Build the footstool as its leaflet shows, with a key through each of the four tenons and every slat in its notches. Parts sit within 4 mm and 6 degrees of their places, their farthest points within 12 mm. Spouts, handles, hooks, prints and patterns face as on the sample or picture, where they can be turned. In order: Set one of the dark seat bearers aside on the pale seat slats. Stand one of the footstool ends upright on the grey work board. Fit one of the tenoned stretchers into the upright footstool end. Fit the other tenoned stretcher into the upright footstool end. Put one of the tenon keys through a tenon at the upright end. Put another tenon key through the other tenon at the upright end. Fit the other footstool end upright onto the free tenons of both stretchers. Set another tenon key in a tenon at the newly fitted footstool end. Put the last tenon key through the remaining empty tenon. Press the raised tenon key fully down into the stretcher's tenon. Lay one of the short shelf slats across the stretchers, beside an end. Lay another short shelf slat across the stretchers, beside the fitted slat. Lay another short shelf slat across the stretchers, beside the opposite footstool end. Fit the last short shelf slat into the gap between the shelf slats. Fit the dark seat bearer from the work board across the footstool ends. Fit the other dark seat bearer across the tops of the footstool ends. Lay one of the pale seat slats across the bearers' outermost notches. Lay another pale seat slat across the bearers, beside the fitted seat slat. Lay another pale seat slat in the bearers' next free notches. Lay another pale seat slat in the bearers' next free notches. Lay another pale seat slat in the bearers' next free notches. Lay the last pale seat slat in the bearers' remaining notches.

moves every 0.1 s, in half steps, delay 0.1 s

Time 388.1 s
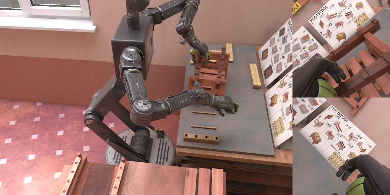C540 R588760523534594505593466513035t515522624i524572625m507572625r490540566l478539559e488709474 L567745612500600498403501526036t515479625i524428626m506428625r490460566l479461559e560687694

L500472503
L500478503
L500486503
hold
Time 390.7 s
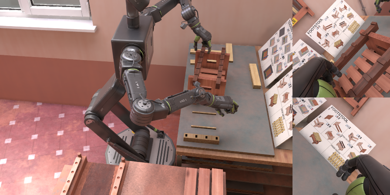C540 R588760523534594505593466513035t515522624i524572625m507572625r490540566l478539559e488709474 L572734627500600498415501552039t515491625i515416626m506456574r490460566l479461559e543689717

L521492563501538499500t500500499i500502500m500500501r500500501l500500501
L521494563501538499500t500493499i500508499m500500499r500500499l500500499
L521496563501538499500t500501500i500497500m500500501r500500501l500500501e454514530
L521498563501538499500e463508522
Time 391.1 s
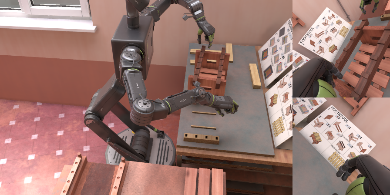C540 R588760523534594505593466513035t515522624i524572625m507572625r490540566l478539559e488709474 L577732641499600499432500574033t515487624i515422625m506456574r490460566l479461559e530695728

L521502563501538499500m500500501
L521512563501538501500
L521518563501538501500t500501500
L521528563501536499500
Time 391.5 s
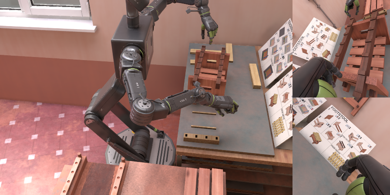C540 R588760523534594505593466513035t515522624i524572625m507572625r490540566l478539559e488709474 L582734655499600499456500590036t515489625i515418626m506456574r490460566l478461560e524697732

L519538560500534497500
L516552554501532499500
L516568546501528499500
L513584537501524499500
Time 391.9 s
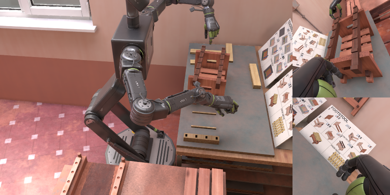C540 R588760523534594505593466513035t515522624i524572625m507572625r490540566l478539559e488709474 L586742668499600500480500598037t515489625i515418626m506456574r490460566l478461560e523700732

L511594531500520500500
L509598530500518500500
L509600530501518499500e523514489
L508594526500518497500
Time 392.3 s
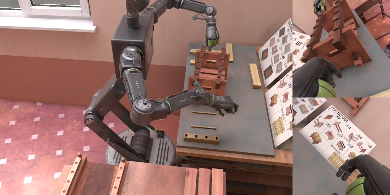C540 R589760523534594505593466513035t515522624i524572625m507572625r490540566l478539559e488709474 L589763675499600500496500600037t515489625i515418626m506456574r490460566l478461560e526705731

L507582524500514497500
L504564518500510500500
L503540511500508500500
L500518506
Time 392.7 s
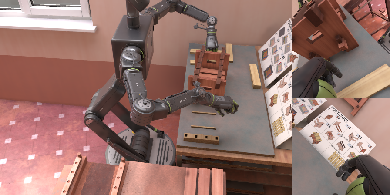C540 R589760523534594504593466513035t515522624i524572625m507572625r490540566l478539559e488709474 L591781681499600500506500600037t515489625i515418626m506456574r490460566l478461560e531709728

hold
hold
hold
hold
L499498499
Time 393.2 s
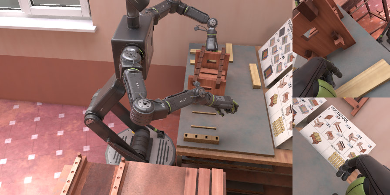C540 R589760523534594504593466513035t515522624i524572625m507572625r490540566l478539559e488709474 L591784681499600500508500600037t515489625i515418626m506456574r490460566l478461560e532710727

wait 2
L499502499
L499508499501500499500
L499516499
L497522500500502497500
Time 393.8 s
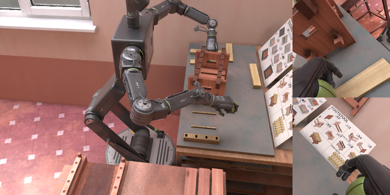C540 R588760523534594505593466513035t515522624i524572625m507572625r490540566l478539559e488709474 L591785681500600501508499600037t515489625i515418626m506456574r490460566l478461560e532710727

L499524501
L499520501
L499512499
L499506499
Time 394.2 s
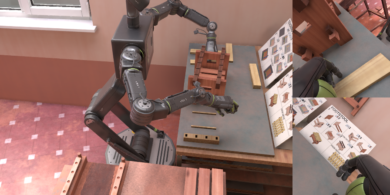C540 R589760523534594505593466513035t515522624i524572625m507572625r490540566l478539559e488709474 L591791681501600501509499600037t515489625i515418626m506456574r490460566l478461560e533712726

L499502499
hold
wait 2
Lt500495500i500504500
hold
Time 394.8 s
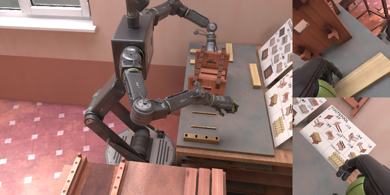C540 R589760523534594505593466513035t515522624i524572625m507572625r490540566l478539559e488709474 L591791681501600501509499600037t515489625i515418626m506456574r490460566l478461560e533713726

Li500505500
Lt500496500i500505500
Lt500496500i500505500
Lt500496500i500506500
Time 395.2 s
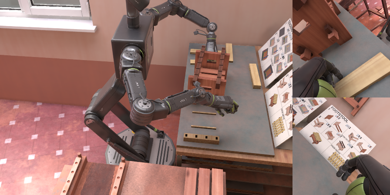C540 R589760523534594505593466513035t515522624i524572625m507572625r490540566l478539559e488709474 L592791681501600501509499600029t515484625i515423626m506456574r490460566l478461560e533713726

Lt500501500i500506500
Lt500497499i500504499r500500499
Lt501491498i501508498m500500497r500500497l501500498
Lt501485497i501511497l501500497
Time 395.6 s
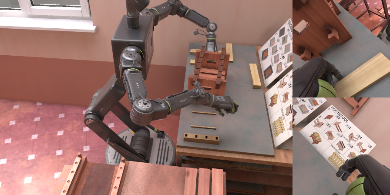C540 R588760523534594505593466513035t515522624i524572625m507572625r490540566l478539559e488709474 L592791681501600501509499600027t515484625i515427626m506456574r490460566l478461560e533713726

L499496501t501486498i501512498m500500497r500500497
L497492500i501513498m500500497r500500497l501500497
L497484500m500500497r500500497
L499474499m500500497r500500497l500500498
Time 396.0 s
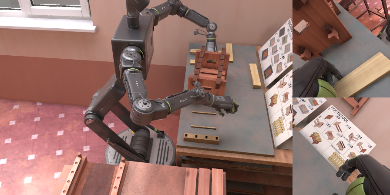C540 R589760523534594504593466513035t515522624i524572625m507572625r490540566l478539559e488709474 L591791681501600501509499600024t515481624i515427626m506456570r490460562l479461557e533712726

L499462499m500500497r500500497l500500498
L499448496
L499432490m500500497r500499498l500499498
L496420482500502500500e498472504
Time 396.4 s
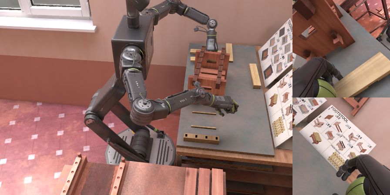C540 R589760523534594504593466513035t515522624i524572625m507572625r490540566l478539559e488709474 L592784681501600501509499600025t515481624i515427626m506456567r491460559l479461554e531710728

L496410476500504500500m500500497r499499498l500499498
L498404472500504500500
L498402469501504501500t500487498m500499499r499499499l500499499
L498402469501504501500
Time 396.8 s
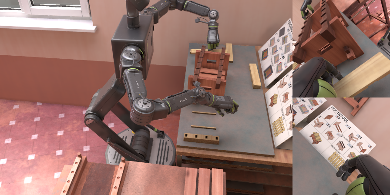C540 R589760523534594504593466513035t515522624i524572625m507572625r490540566l478539559e488709474 L591765676501600500511499599025t515481624i515427626m506456563r490459557l479459552e530705729

L498402469500504500500
L496402467500504500500i502513497r500498499e514470489
L495408460500506500500
L495420449500508500500
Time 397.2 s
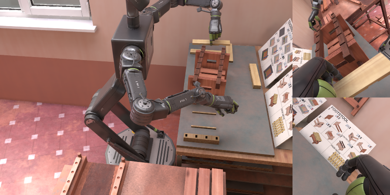C540 R589760523534594505593466513035t515522624i524572625m507572625r490540566l478539559e488709474 L591744669501600501514499599025t515481624i515427626m506455563r490458556l478459551e533699727

L497446436500508500500
L497474425500510500500
L496502424500510500500
L496524432500508500500e535500470
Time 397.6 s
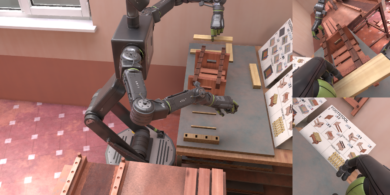C540 R588760523534594504593466513035t515522624i524572625m507572625r490540566l478539559e488709474 L591732656501600501520499598025t514482624i516428625m506455563r490457556l478459551e540695721

L495532449500506500500e522500479
L496526470
L496514487499502499500
hold
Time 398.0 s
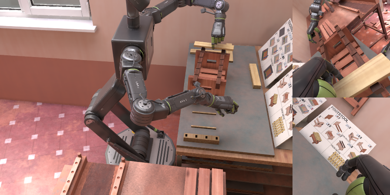C540 R589761523534594505593466513035t515522624i524572625m507572625r490540566l478539559e488709474 L591738644501600502525498597025t514482624i516428625m506455563r490457556l478459551e546695716

hold
L499498501
hold
Lt502486498
hold
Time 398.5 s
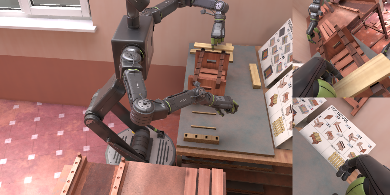C540 R589760523534594505593466513035t515522624i524572625m507572625r490540566l478539559e488709474 L591739643501600501526499597025t514482624i516428625m506455563r490457556l478459551e546696716

L497500500499500501500
L497504500499498501500
L497508500499498501500
L497510500499498501500
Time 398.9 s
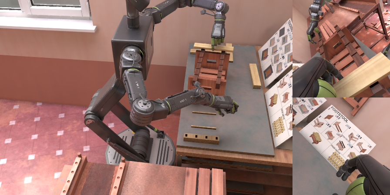C540 R588760523534594505593466513035t515522624i524572625m507572625r490540566l478539559e488709474 L591739643501600500525500597025t515481624i516428625m506455563r490457556l478459551e546696716

L497510500497498500500
L499510501497498500500
L499510501
L499508499
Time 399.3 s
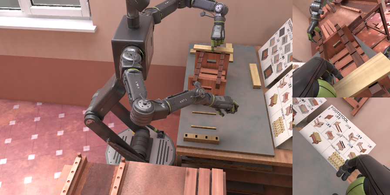C540 R589760523534594505593466513035t515522624i524572625m507572625r490540566l478539559e488709474 L590742643500600499524501597025t515481624i516428625m506455563r490457556l478459551e545698717

L497506500
L497506500
hold
hold
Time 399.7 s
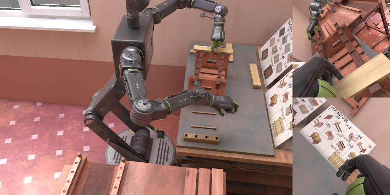C540 R588760523534594505593466513035t515522624i524572625m507572625r490540566l478539559e488709474 L590744643500600499523501597025t515482624i516428625m506455563r490457556l478459551e545698717

Lt501490498i500509498
Lt500497500i500503500
Lt500501500i500499500
L499502501t500503500i500497500
Lt500504500i500495500
Lt500507500i500490500m500501505r500502504l500500503
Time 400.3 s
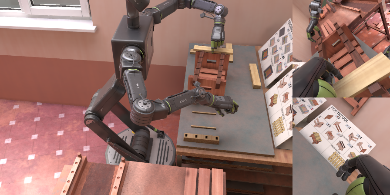C540 R589760523534594505593466513035t515522624i524572625m507572625r490540566l478539559e488709474 L590744643500600499524501597029t515485624i515426625m506455563r490457556l478459551e545698717

Lt500505500i500492500m500502507r500501504l500501503
Lt501502500i500496500m500501507r500502506l501502506
Lm500500506r500500504
L499494499t500499500r500500503l500500503
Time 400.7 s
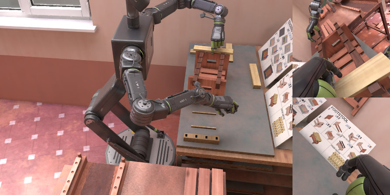C540 R588760523534594505593466513035t515522624i524572625m507572625r490540566l478539559e488709474 L590744643500600499524501597038t515490624i515417625m506457571r490459561l479460556e545698717

L499490499r500500502l500500502
L499480501m500500501r500500502
L498470504
L500462517r500501501l501500501
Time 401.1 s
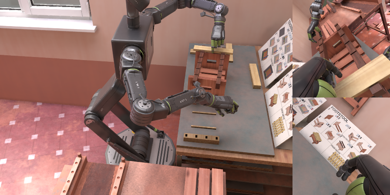C540 R589760523534594505593466513035t515522624i524572625m507572625r490540566l478539559e488709474 L591741643500600499524501597037t515489624i515417625m506457574r490459564l478461559e545698717

L499460534500498497500r500501501
L500468558499498493500r500501501
L500484578497498491500e457496536
L501510588497498491500
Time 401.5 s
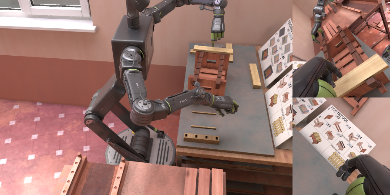C540 R589760523534594505593466513035t515522624i524572625m507572625r490540566l478539559e488709474 L591734652503600498523501597037t515489624i515417625m506457574r490460566l479461560e541696720

L501530588499498490500
L502552584500498492500
L503566578500498492500
L503574575500498492500
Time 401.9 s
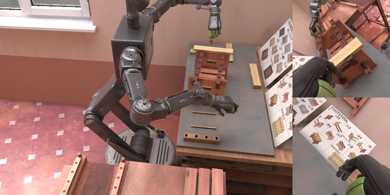C540 R588760523534594505593466513035t515522624i524572625m507572625r490540566l478539559e488709474 L592743671510599497521501598037t515489624i515417625m506457574r490460566l479461560e531699728

L501576574500498492500
L500574572497498491500
L501574574497498491500
L501574574500498492500
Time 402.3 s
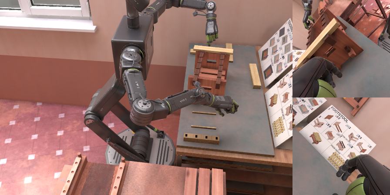C540 R589760523534594505593466513035t515522624i524572625m507572625r490540566l478539559e488709474 L593760687516599496520501598037t515489624i515417625m506457574r490460566l479461560e523704732

L500574572500498492500e489506505
L500568566500498492500
L502558557499498493500
L499542540500498494500
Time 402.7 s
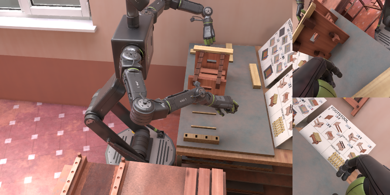C540 R589760523534594504593466513035t515522624i524572625m507572625r490540566l478539559e488709474 L593776703522597496518500598037t515489624i515417625m506457574r490460566l479461560e520706733

L498524524
L498508510
L499500501
hold
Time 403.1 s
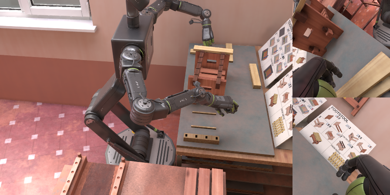C540 R588760523534594504593466513035t515522624i524572625m507572625r490540566l478539559e488709474 L594781708524597496517500598037t515489624i515417625m506457574r490460566l479461560e521708733

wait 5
L499502499
L499508499
L497516500
L497522500
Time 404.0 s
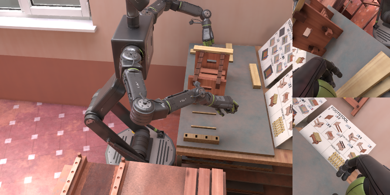C540 R588760523534594504593466513035t515522624i524572625m507572625r490540566l478539559e488709474 L594782708524597496517500598037t515489624i515417625m506457574r490460566l479461560e521708733

L497522500
L497518500
L497512500
L499508499
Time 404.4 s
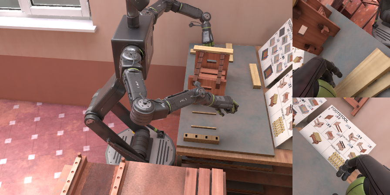C540 R589760523534594504593466513035t515522624i524572625m507572625r490540566l478539559e488709474 L593787708524597496517500598037t515489624i515417625m506457574r490460566l479461560e522710732

L499502499
hold
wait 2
Lt500495500i500505500
hold
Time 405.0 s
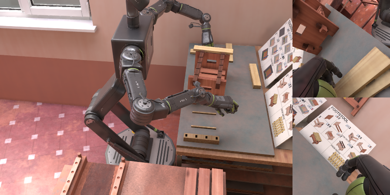C540 R589760523534594504593466513035t515522624i524572625m507572625r490540566l478539559e488709474 L593788708524597496518500598037t515489624i515417625m506457574r490460566l479461560e523710732

Li500505500
Lt500496500i500505500
Lt500496500i500505500
Lt500496500i500505500
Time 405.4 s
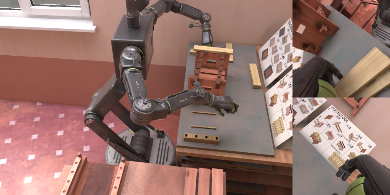C540 R589760523534594504593466513035t515522624i524572625m507572625r490540566l478539559e488709474 L593788708524597496517499598028t515484624i515424625m506457574r490460566l479461560e523710732

Lt500501500i500501500
Lt500495499i500505499l500500499
Lt501490498i501510498m500500497r500500497l500500497
Lt501487498i501513498
Li501512498m500500497r500500497l501500497
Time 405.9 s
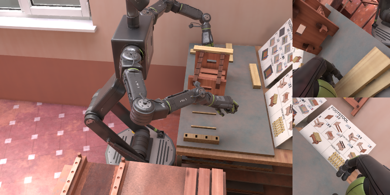C540 R589760523534594504593466513035t515522624i524572625m507572625r490540566l478539559e488709474 L593788708524597496517499598025t515481624i515427625m506457572r490460564l479461558e523710732

L499494499t501487498i501513498m500500497r500500497l501499498
L499488499i501513497m500500497l501499498
L499478499m500500497r500500497l500500498
L497468497
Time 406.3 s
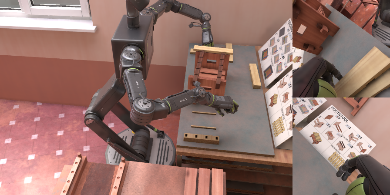C540 R589760523534594504593466513035t515522624i524572625m507572625r490540566l478539559e488709474 L594787708524597496517499598024t515482624i515428625m506457568r490460561l479460555e522710732

L496456493m500500497r500499497l500500498
L495444483501500499500
L495434463501502499500t500486498m500500497l500499498
L493428449
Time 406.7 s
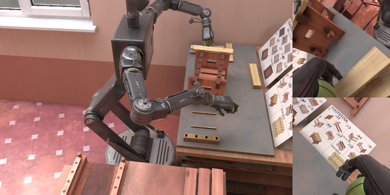C540 R589760524534594504593466513035t515522624i524572625m507572625r490540566l478539559e488709474 L593777705524597497518499598024t515482624i515428625m506457565r490459558l479460553e519708734

L493424438500502500500m500499498r500499499l500499499
L493424432
L492424431500502500500
L490422429m500499500r499499499
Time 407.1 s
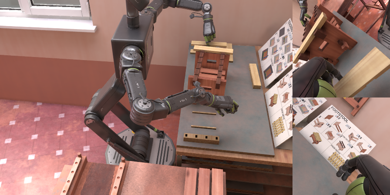C540 R589760523534594504593466513035t515522624i524572625m507572625r490540566l478539559e488709474 L592761691525597497519499598025t515481624i515428625m506456563r490458557l478459551e517705735

Re501500499 L490422429499502501500e516484493
L490424429
L492422428500502500500
L492426428500504500500
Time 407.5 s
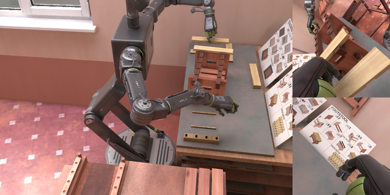C540 R589760523534594505593466513035t515522624i524572625m507572625r490540566l478539559e488709474 L590745676524597496520499598025t515481624i515428625m506455563r490458556l478459551e520702734

L490432423
L489442419499502499500
L489460413499502499500
L489478408e546478470
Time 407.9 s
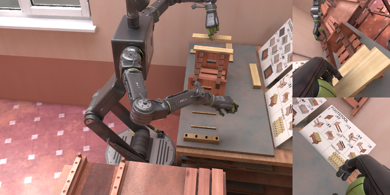C540 R589760523534594504593466513035t515522624i524572625m507572625r490540566l478539559e488709474 L589731659524597495522499598025t515481624i515428625m506455563r490458556l478459551e528699730

L489500405500504500500
L488516406
L488530418
L490534435497502500500
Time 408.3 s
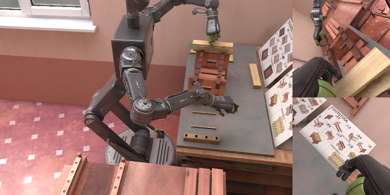C540 R589760523534594505593466513035t515522624i524572625m507572625r490540566l478539559e488708474 L587733638524597495524499597025t515481624i515428625m506455563r490458556l478459551e539695722

L494528459
L495520477
hold
L497502500
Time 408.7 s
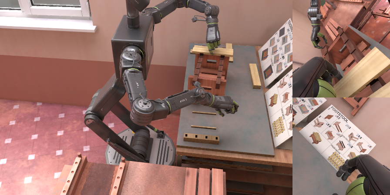C540 R589760523534594505593466513035t515522624i524572625m507572625r490540566l478539559e488708474 L586739629524597494525500597025t515481624i515428625m506455563r490458556l478459551e544697718

hold
hold
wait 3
L498498504
hold
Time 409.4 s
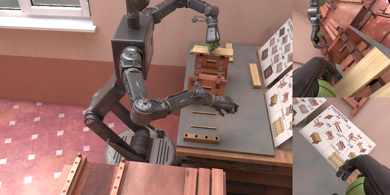C540 R588760523534594505593466513035t515522624i524572625m507572625r490540566l478539559e488708474 L586739629524597494525500597025t515481624i515428625m506455563r490458556l478459551e544697718

hold
hold
L497500500
L497502500
L497508500501500501500
